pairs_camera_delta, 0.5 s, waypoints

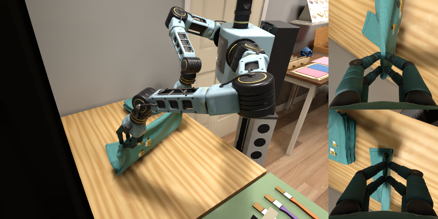R 66 -22 1044, -22 75 62, 77 52 -36, 1, tips 19 0 130, 19 17 130, -19 14 130, -19 -2 130. L -139 118 799, -38 66 65, 73 65 -23, 0, tips 18 7 131, 19 -10 131, -19 -7 132, -19 9 132. Base. Camera 651, 0 -87 -50

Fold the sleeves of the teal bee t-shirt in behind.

R: position x=+30 y=+47 z=+1 rotation rx=-1.8 ry=+1.1 rz=-2.1 grip=-1 thumb thumb_x=+0 thumb_y=+21 thumb_z=-15 index index_x=+0 index_y=-34 index_z=-20 middle middle_x=+0 middle_y=-32 middle_z=-20 ring ring_x=+0 ring_y=+31 ring_z=-24 | L: position x=+30 y=+46 z=+1 rotation rx=+0.0 ry=+0.9 rz=-0.6 thumb thumb_x=+0 thumb_y=-24 thumb_z=-15 index index_x=+0 index_y=+36 index_z=-25 middle middle_x=+0 middle_y=+36 middle_z=-27 ring ring_x=+0 ring_y=-36 ring_z=-26 | base forward=+0 left=+0 turn_left=+0.0
